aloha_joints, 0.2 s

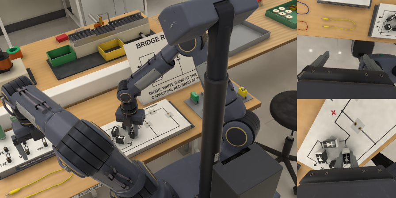R joints -31 50 8 97 -29 50 104, 406 51 49, 0 0 -100, -70 -71 0, 19. L joints 0 -13 -15 101 -23 86 -15, 287 393 289, 0 0 -100, 0 -100 0, 110. Torso joints 530. Base. Camera -459 377 1015, 68 -33 -65, -49 -87 -8
[0.008, -0.225, -0.260, 1.770, -0.396, 1.500, -0.253, 1.00, -0.534, 0.871, 0.134, 1.697, -0.515, 0.866, 1.808, 0.17, 0.530, 0.000, 0.000, 0.000]

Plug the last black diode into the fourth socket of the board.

[0.008, -0.224, -0.260, 1.768, -0.396, 1.501, -0.253, 1.00, -0.534, 0.888, 0.127, 1.699, -0.520, 0.847, 1.811, 0.00, 0.530, 0.000, 0.000, 0.000]
